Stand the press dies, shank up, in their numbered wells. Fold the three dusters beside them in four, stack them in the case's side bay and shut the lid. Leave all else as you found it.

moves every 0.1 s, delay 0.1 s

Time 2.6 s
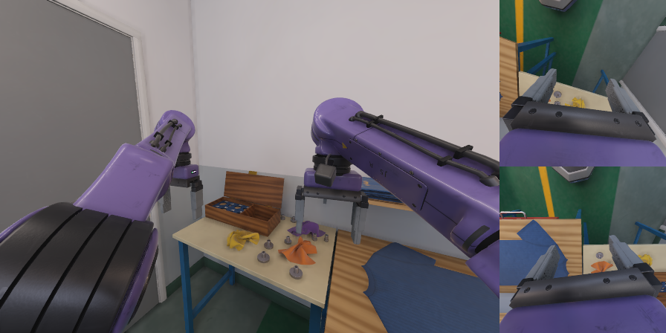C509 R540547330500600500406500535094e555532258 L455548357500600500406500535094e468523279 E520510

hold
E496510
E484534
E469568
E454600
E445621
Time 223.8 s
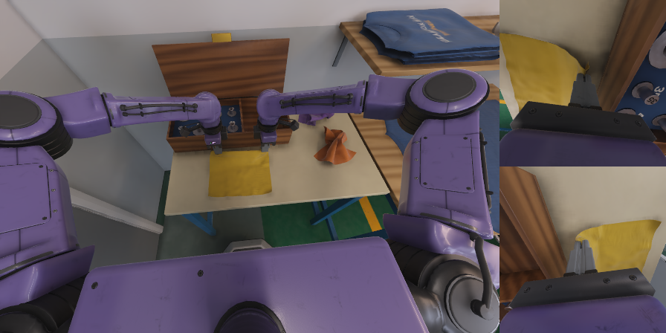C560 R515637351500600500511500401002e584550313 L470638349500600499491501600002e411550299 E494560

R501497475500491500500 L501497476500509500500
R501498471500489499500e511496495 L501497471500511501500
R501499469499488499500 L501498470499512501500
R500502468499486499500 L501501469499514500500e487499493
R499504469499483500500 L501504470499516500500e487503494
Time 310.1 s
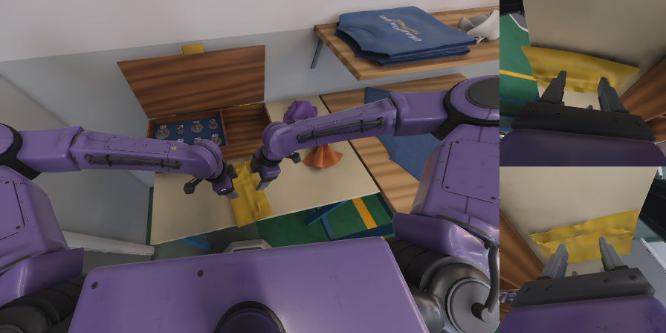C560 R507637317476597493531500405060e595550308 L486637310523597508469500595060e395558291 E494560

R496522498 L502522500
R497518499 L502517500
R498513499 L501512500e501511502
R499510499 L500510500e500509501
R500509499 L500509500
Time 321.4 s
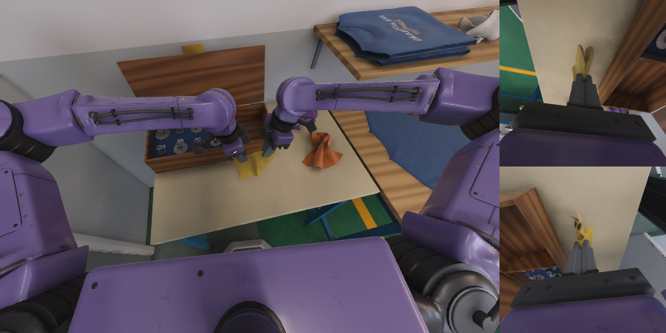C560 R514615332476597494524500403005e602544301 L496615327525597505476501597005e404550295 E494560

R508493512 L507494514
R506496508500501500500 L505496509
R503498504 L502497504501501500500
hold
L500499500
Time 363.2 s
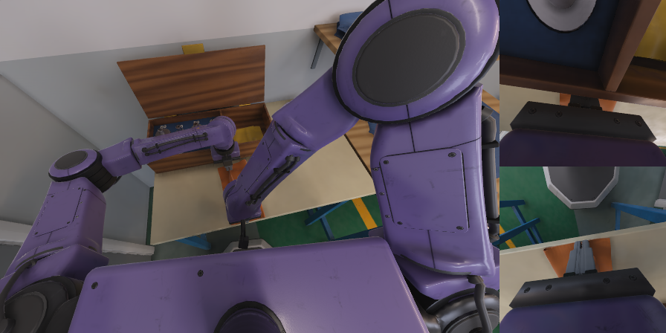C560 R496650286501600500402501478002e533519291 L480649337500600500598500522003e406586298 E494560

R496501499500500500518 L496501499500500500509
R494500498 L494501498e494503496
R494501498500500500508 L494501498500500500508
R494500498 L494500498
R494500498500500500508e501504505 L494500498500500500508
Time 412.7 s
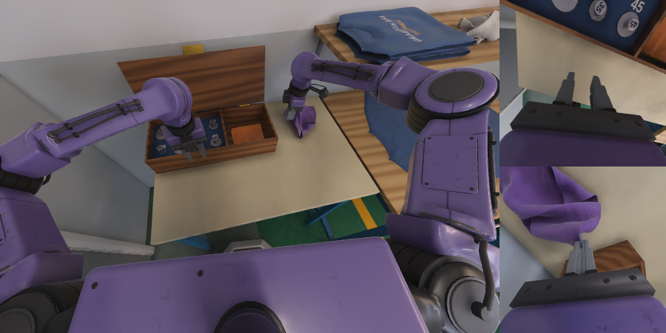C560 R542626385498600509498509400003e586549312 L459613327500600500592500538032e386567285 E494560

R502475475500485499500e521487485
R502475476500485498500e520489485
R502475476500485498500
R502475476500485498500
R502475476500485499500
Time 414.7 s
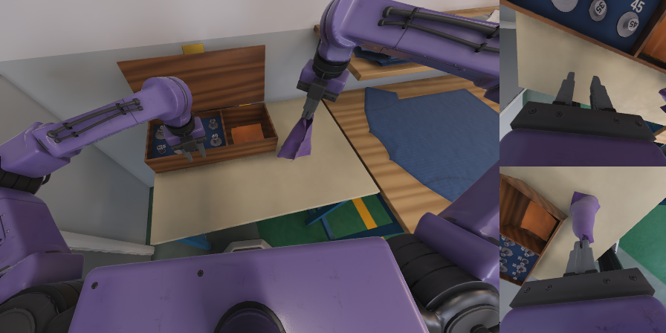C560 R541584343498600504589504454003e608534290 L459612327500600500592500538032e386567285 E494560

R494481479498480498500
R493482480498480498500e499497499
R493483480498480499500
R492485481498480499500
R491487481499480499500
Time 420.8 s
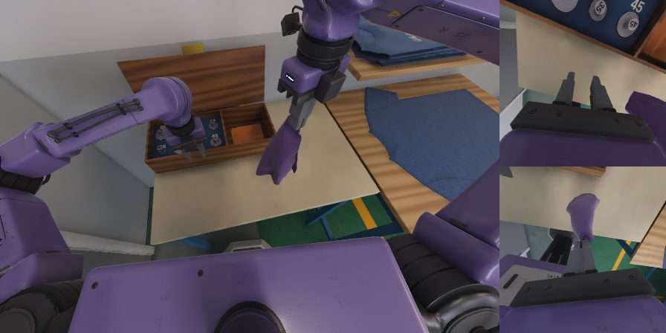C560 R525565316500600499585501553003e603528289 L459612327500600500592500538032e386567285 E494560

R500497503501516499500e498496498
R500497504500519500500
R500497505500520500500
R501497505500521500500
R500496504500521500500
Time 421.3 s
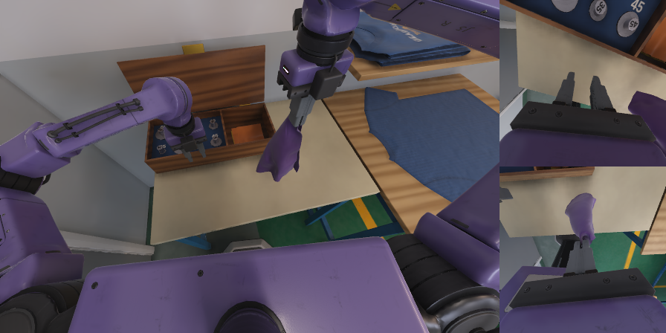C560 R525564318500600500595500531003e602526288 L459612327500600500592500538032e386567285 E494560

R500496504500522500500
R500496504500521500500
R500496505501521500500
R500497505501521500500
R500496505500521500500
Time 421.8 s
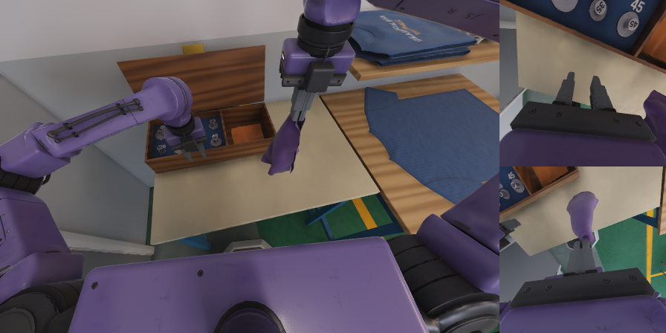C560 R525563320500600500600500498003e600522285 L459612327500600500592500538032e386567285 E494560

R500496504500521500500
R500496504500521500500
R500497504500521500500
R500497504500521500500e496494496
R500497505500522500500e496495496
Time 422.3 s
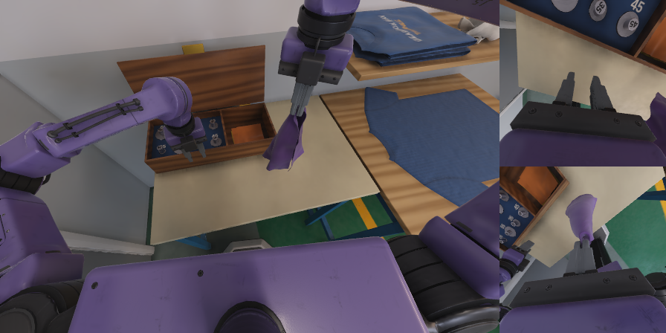C560 R525561322500600500594500466003e598518282 L459612327500600500592500538032e386567285 E494560

R500496505500522500500
R501496505500521500500
R500496504501521500500
R500496504501521500500
R500497504500521500500e496496498
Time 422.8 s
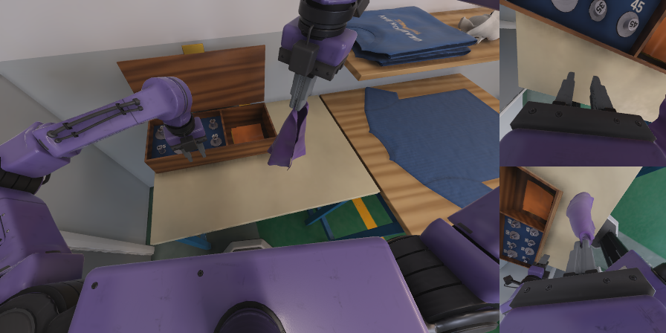C560 R526559324500600500577500436003e596515280 L459612327500600500592500538032e386567285 E494560

R500497504500521500500e498500502
R501497504500519500500e498500502
R500497504500517500500e497497499
R500497503500513500500e497498499
R500498501500509500500
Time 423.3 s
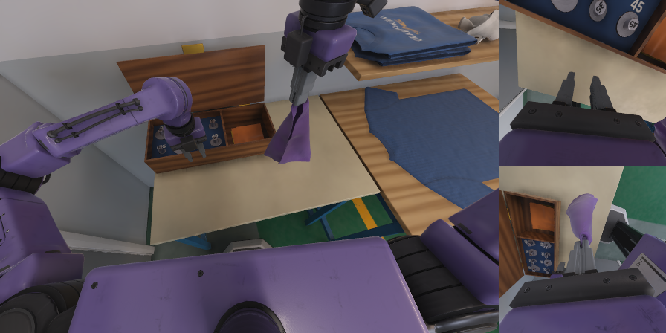C560 R526558326500600500556500417003e594513279 L459612327500600500592500538032e386567285 E494560

hold
R500500500500502500500
hold
R500500500
hold
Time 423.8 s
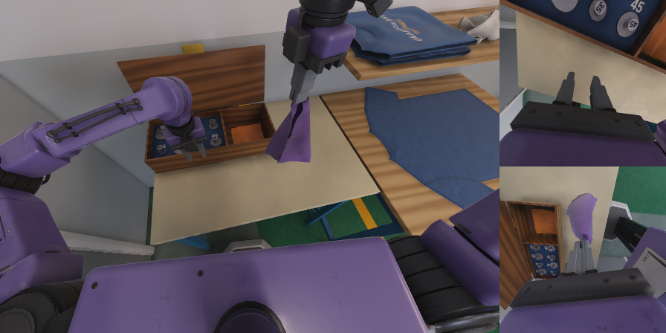C560 R525558326500600500546500411003e594513279 L459612327500600500592500538032e386567285 E494560

hold
hold
hold
hold
hold
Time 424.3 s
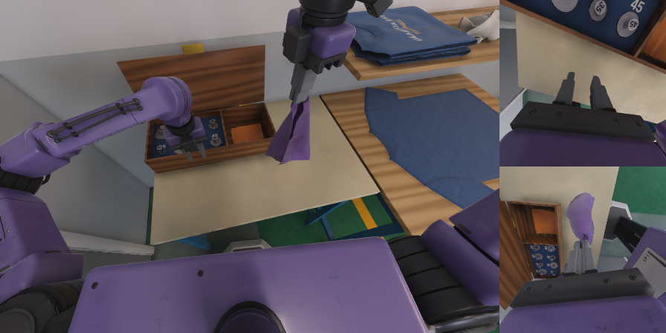C560 R526557326500600500546500411003e594513279 L459612327500600500592500538032e386567285 E494560

hold
hold
hold
hold
hold
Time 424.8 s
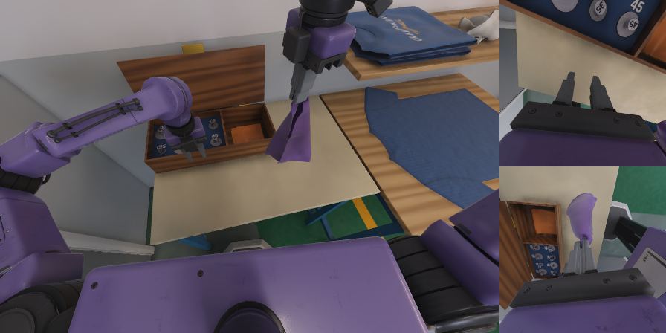C560 R526557326500600500546500411003e594513279 L459612327500600500592500538032e386567285 E494560

hold
hold
hold
hold
hold
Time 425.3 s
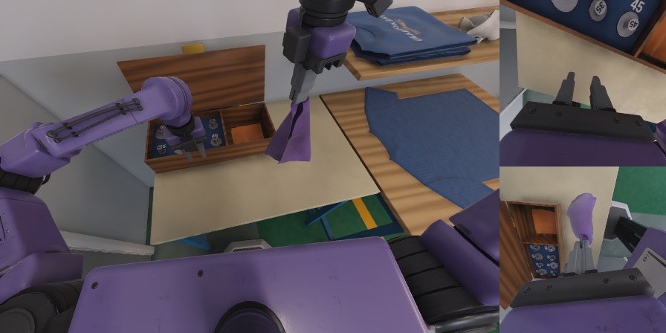C560 R526557326500600500546500411003e594513279 L459612327500600500592500538032e386567285 E494560

hold
hold
hold
L502499499500498498500
L505498497499495496500
L510496494498491493500
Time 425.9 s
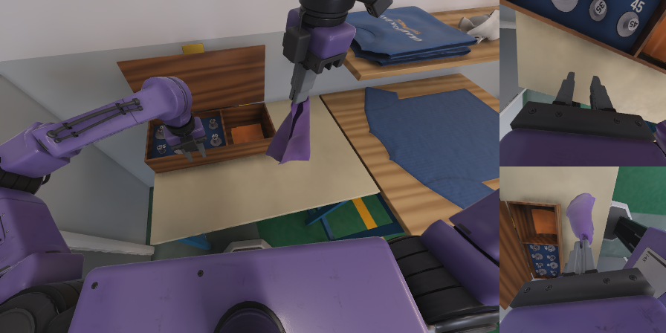C560 R526557326500600500546500411003e594513279 L459612327501600500592499539032e386567285 E494560

L514495492498487491500
L517494491498484489500
L518494491497483488500
L519493491497483488500
L519493491497483488500
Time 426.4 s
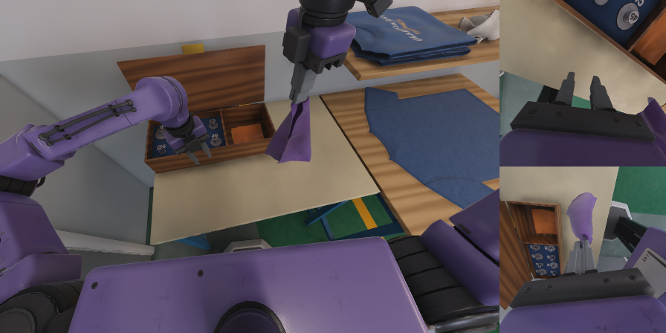C560 R526557326500600500546500411003e594513279 L464610324513599499583490554032e384567283 E494560

L518493491497483488500e493506493
Re501501503 L518493491497483487500
L518493491497483487500
L518493492497483488500
L518493493497483488500
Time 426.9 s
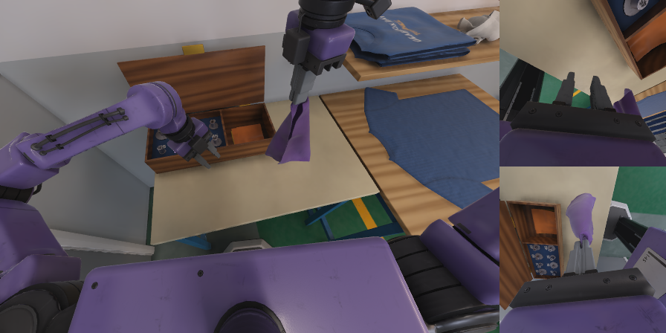C560 R525558326500600500546500411003e594514279 L472608320532595500562478575032e382570280 E494560

L519494493498484488500
L519494494498484487500
L519494495497484487500
L520494495496484487500
L521495494495485486500
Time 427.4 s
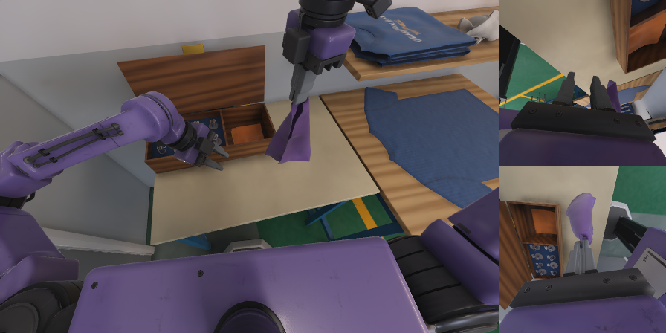C560 R526558326500600500546500411003e594514279 L482604317550586508533472590032e379571277 E494560

L524495494494487485500e499511498
L525495494493489483500
L526495495492491483500
L526496495492491483500
L527497496492491483500
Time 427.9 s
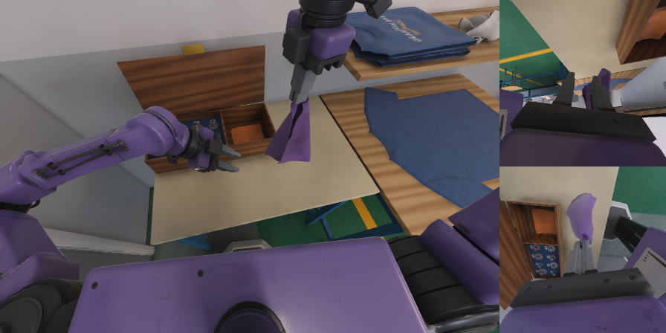C560 R526558326500600500546500411003e594514279 L492602314567573512507477597032e379575276 E494560

L527497497492490483500
L527497498492490483500
L527497498493490483500e506518504
L525497498493491484500
L521497498494492485500
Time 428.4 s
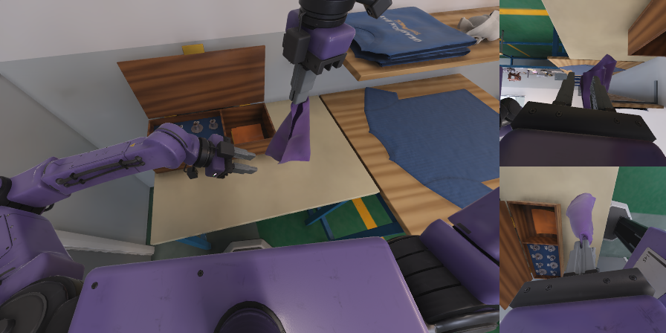C560 R526558326500600500546500411003e594514279 L505601313582555515488490599032e381580278 E494560

L516497499495494489500
L510499499497496493500
L505499499499498496500
L502500499
hold
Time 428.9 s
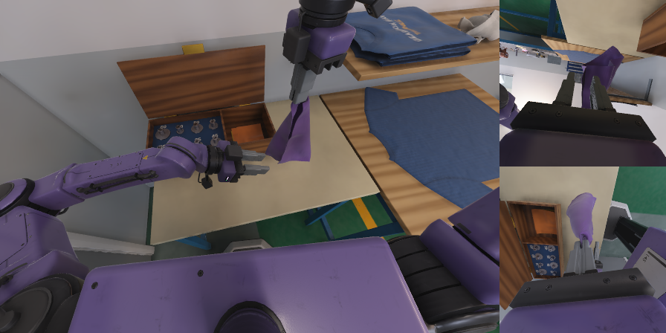C560 R526558326500600500546500411003e594514279 L512600313588543520478500598032e383586279 E494560

hold
L502501500500500499500
R500500500 L504502500500500498500
L507503501501500496500
L510504501501500494500
L512505502502500492500
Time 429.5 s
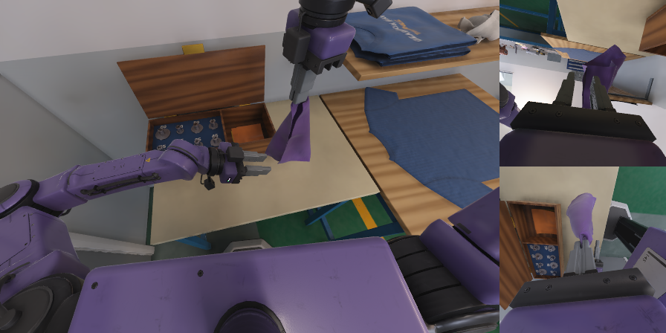C560 R526558326500600500546500411003e594514279 L513600313589541520478500598032e384587279 E494560

L513505502502500491500
L513505502502500491500
L513504501501500492500
L513504502501499495500
L514504502501499497500
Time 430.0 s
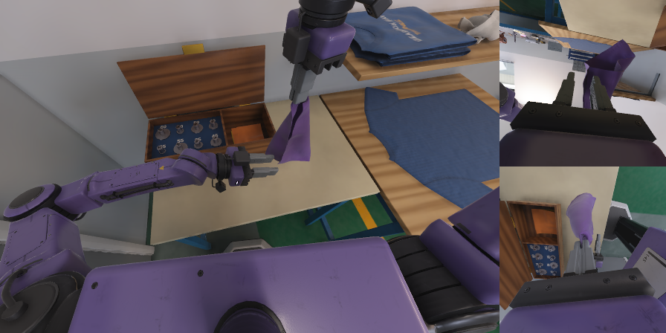C560 R525558326500600500546500411003e594514279 L518602313594529521479500598032e387594279 E494560

L514504502
L513503502500500499500
L512503503
L511503503500500499500
L508502502
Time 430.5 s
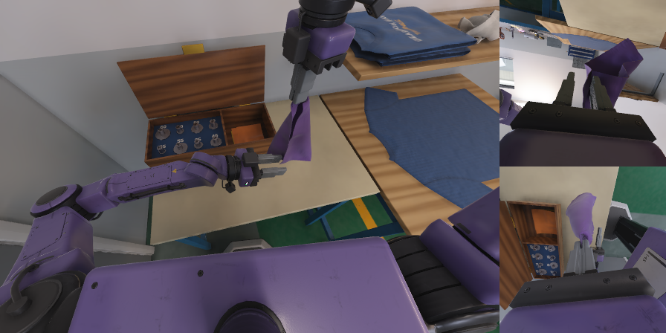C560 R525558326500600500546500411003e594514279 L525604314595525521478500598032e392600282 E494560

L505501501
L503500500
hold
L500500500
hold
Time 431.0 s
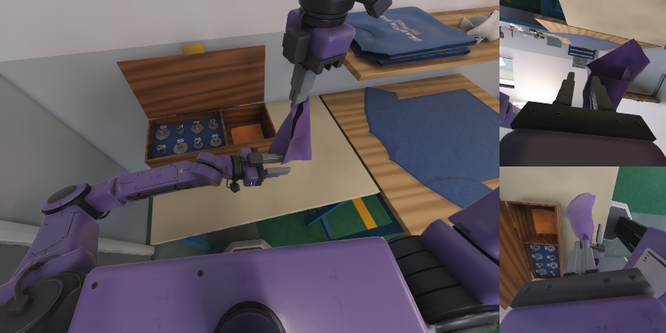C560 R525558326500600500546500411003e594514279 L527605315595524521478500598032e395602283 E494560

hold
L500500500
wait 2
L501500499
L501500498
L503501496
L505501495
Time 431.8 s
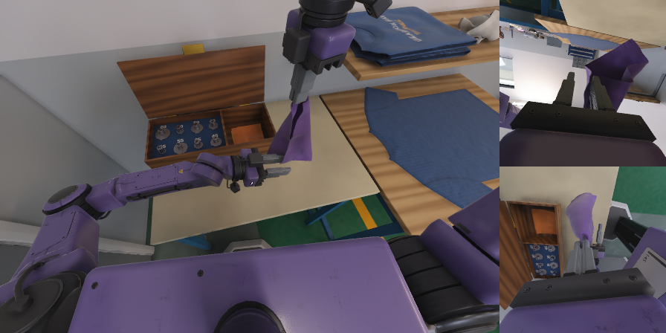C560 R525558326500600500546500411003e594514279 L528605315595524521478500598032e395602283 E494560

L507501495
L508501497
L507500499
L505500500
hold
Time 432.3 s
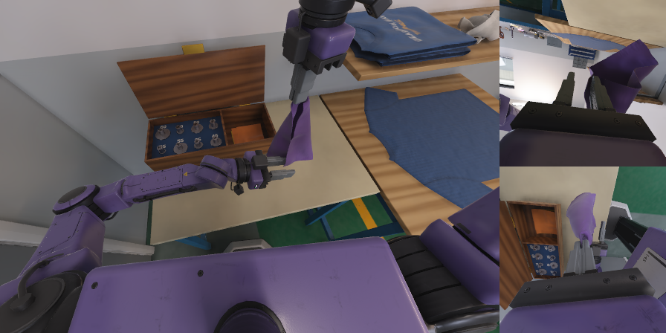C560 R525558326500600500546500411003e594514279 L531605313595524521478500598032e397604284 E494560

hold
L500500500
hold
hold
hold
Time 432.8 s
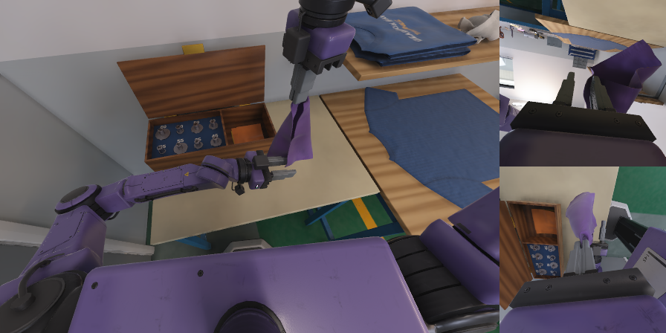C560 R525558326500600500546500411003e594514279 L531605313595524521478500598032e398605284 E494560

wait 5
L500500500500500500485
L499500502
L499500504501500500482
L498500506
L498500505
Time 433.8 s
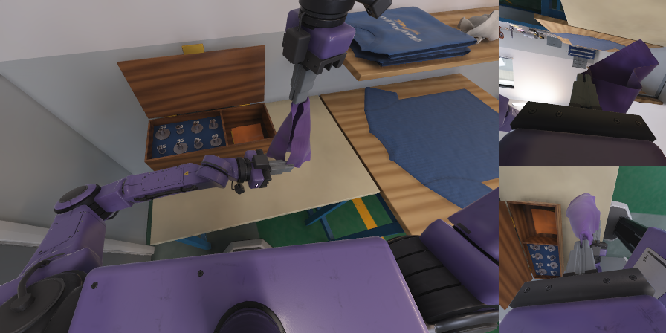C560 R525558326500600500546500411003e594514279 L531605314595524522478500598002e398604284 E494560

hold
L500500501
hold
hold
L500500500
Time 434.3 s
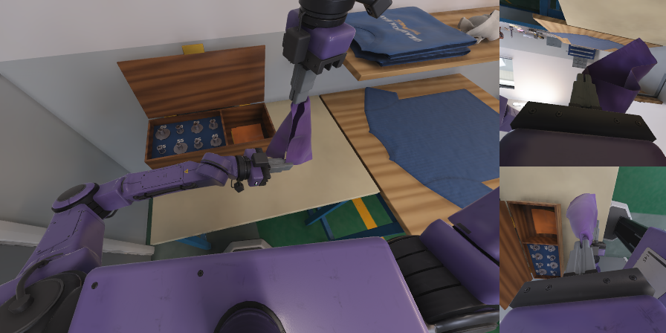C560 R525558326500600500546500411003e594514279 L531605315595524522478499598002e397603284 E494560

hold
hold
hold
hold
hold
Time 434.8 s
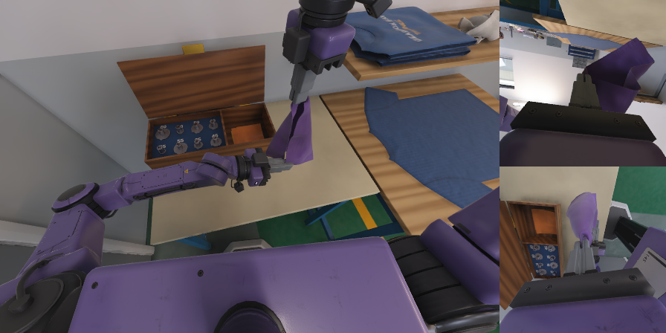C560 R525558326500600500546500411003e594514279 L531605315595524522478499598002e397603284 E494560

hold
hold
hold
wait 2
R501500501500503500500 L500499499498499501500
R503499503500506500500 L499498498496497502500
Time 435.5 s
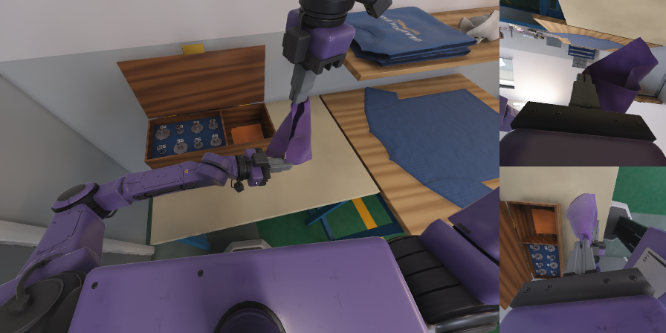C560 R525558326500600500546500411003e594514279 L531605315595524522478499598002e397603284 E494560

R505499506500511500500 L499496497494494503500e506510497
R507498508500515500500 L498494497492491505500e508512498
R508499509500518500500e500500500 L498493496490489506500
R509499510500519500500e502503503 L498492496489489507500
R508499511500520500500e501503503 L498492496489488507500
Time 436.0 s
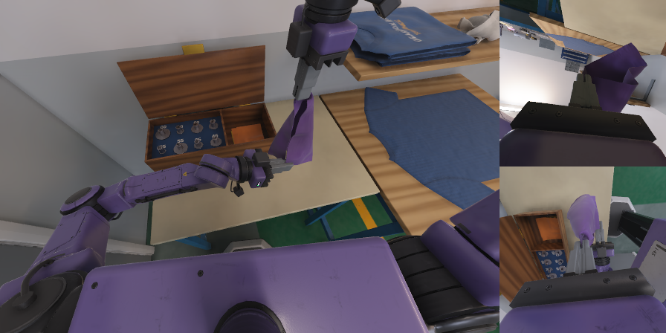C560 R528557329500600500530500405003e594513279 L530604314591532528469508595002e400607284 E494560

R508499511500520500500e498500501 L497491496489488507500
R507500511500520499500 L497491494489488507500
R506500510500519499500 L497491494489488507500
R505501510501519500500 L498491493489488507500
R504502510501520500500 L498491494489488507500
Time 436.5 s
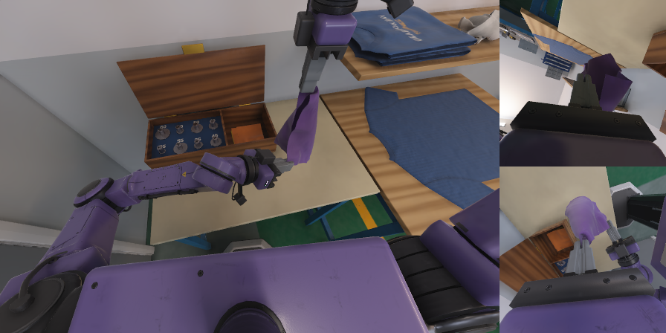C560 R531557334501600500499500400002e593513279 L529600312580547537450519585002e406605290 E494560

R504503510501520500500 L498491493489488507500
R502504509500520500500 L497491493489488507500
R501505509500520500500 L497491492489488507500e521477518
R500505509500520500500 L497491493489489507500e521476516
R499505508500519500500 L497491492489489507500
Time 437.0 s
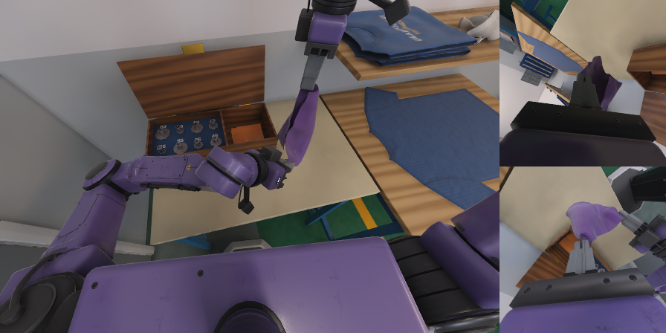C560 R533559338500600500469500405002e590511278 L527596309567561541433526570002e415596298 E494560

R498506508500519500500 L497491492489488507500
R496507507500520500500e492498502 L496491492489488508500
R495508507501520500500 L496491491489488507500
R494509506501520500500 L496491491489488507500
R493510505500520501500 L495491491489488507500
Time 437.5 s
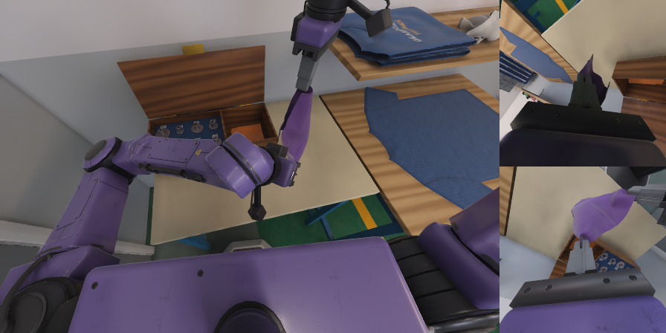C560 R531562342501600500441500419002e586509279 L526592305552575540419528552002e423582305 E494560

R491510504500519501500 L495491491489488507500
R489510504500519500500 L494492490489489507500e509467502
R487511503500519500500 L494492491489489507500e509468500
R486512502500520500500 L493492491489489507500e508471499
R484513501500520500500 L492491491488488507500
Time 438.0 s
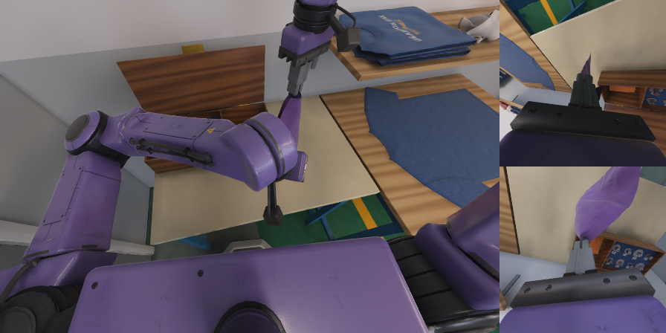C560 R527566344500600500419500441002e580507279 L524588301536587535409526531002e427565307 E494560

R483514500501519500500 L492492490488488507500
R480516499501517500500 L491492490488487507500
R477517498500515500500 L490493489488487508500
R474517496500513500500 L488493489488487508500
R472517495500512501500 L487493490488487508500e501478493
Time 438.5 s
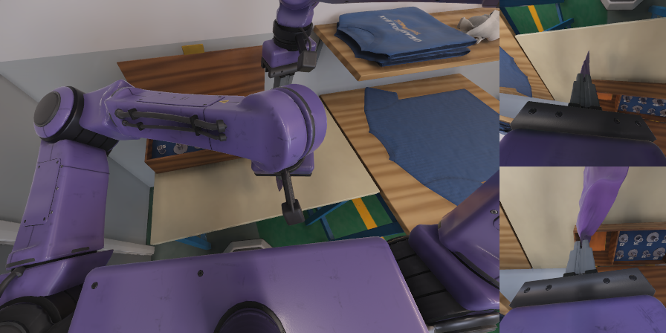C560 R519573344501600500406501466002e571506280 L520584296520595523402519508002e430551305 E494560

R471517494500509501500 L485494490488488507500
R470517493 L484495490489489507500
R470516493e481503507 L483496490490490506500
R469515492e481504507 L481498491491490506500
R469514491e481504506 L479500490492492505500e485482489
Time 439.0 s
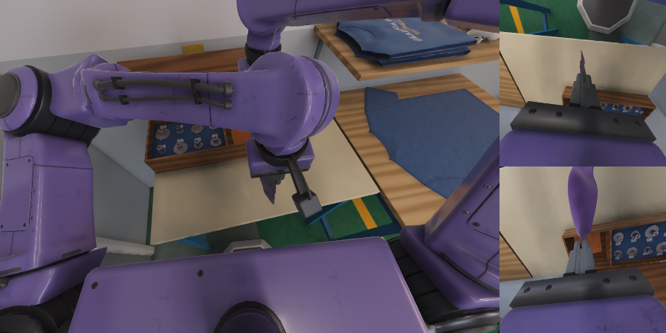C560 R506581342500600500402500478002e561506282 L513582292506599508401507488002e428542301 E494560

R468513491e479504504 L477501489494494504500e482484488
R467511490e478504503 L474503488496496503500e477490489
R467509490e478505502 L471505488e473494489
R470508491e479505502 L471506489e471494487
R473507492e482505502 L474505491
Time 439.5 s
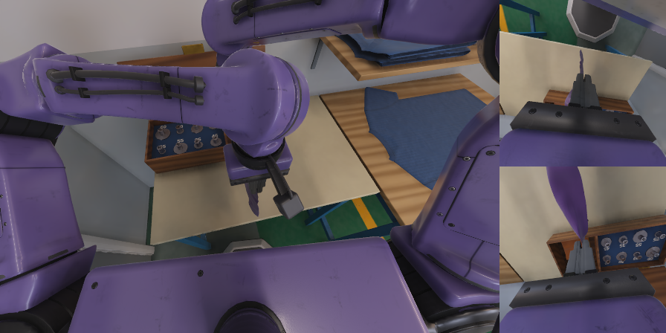C560 R493586338500600500402500478002e551508284 L504582287501600500402501479002e419537297 E494560

R480505493 L481504492
R487503495 L487503495
R494501498 L494502497
hold
R500500500
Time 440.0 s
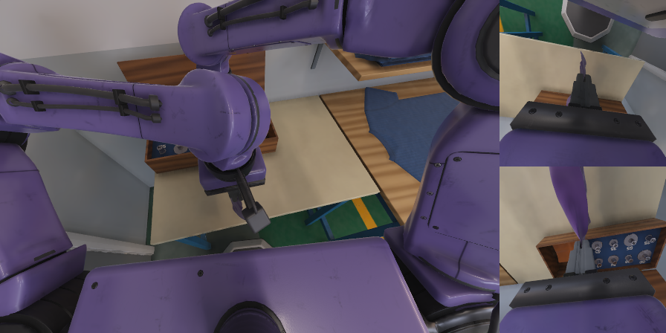C560 R483589335500600500403500478002e545510284 L494584284500600500402500479002e411536293 E494560

hold
hold
hold
hold
hold
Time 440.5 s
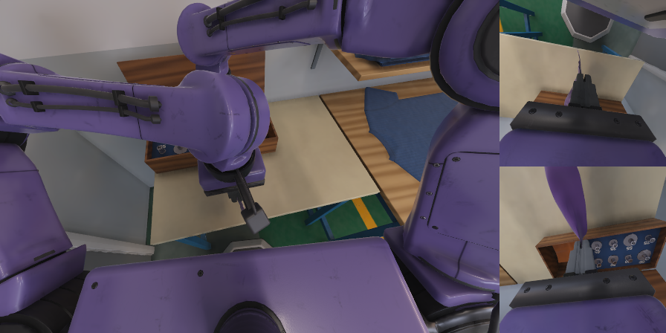C560 R483589335500600500403500478002e545510284 L494585284500600500402500479002e411536293 E494560

hold
hold
hold
hold
hold
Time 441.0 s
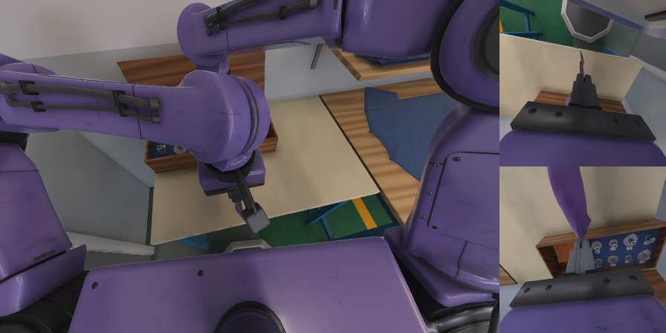C560 R483589335500600500403500478002e545510284 L494585284500600500402500479002e411536293 E494560

hold
hold
hold
hold
hold
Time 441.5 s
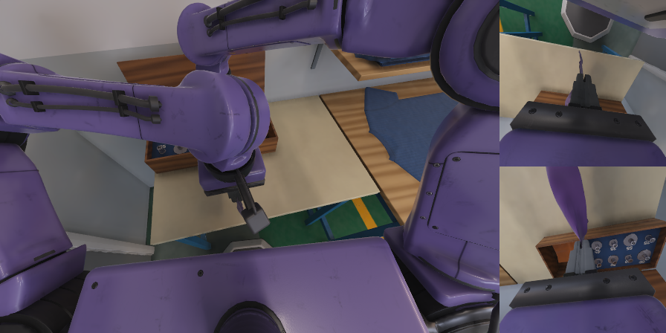C560 R483589335500600500403500478002e545510284 L494585284500600500402500479002e411536293 E494560

hold
hold
hold
hold
hold
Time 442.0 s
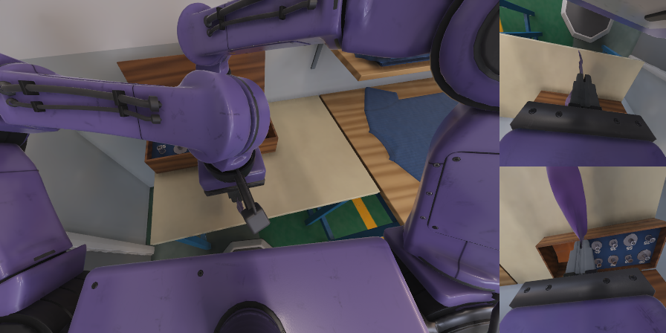C560 R483589335500600500403500478002e545510284 L494585284500600500402500479002e411536293 E494560

hold
hold
hold
hold
hold
